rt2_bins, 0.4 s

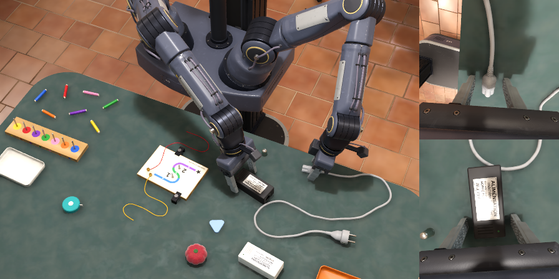R 411 320 22, 4 25 -97, 98 -18 0, 74. L 286 482 18, 6 -26 -96, 98 21 0, 48. Camera 1314 788 1575, -50 -32 -80, -49 87 -4

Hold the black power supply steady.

0 128 128 126 128 128 128 175 128 128 125 128 128 128 237
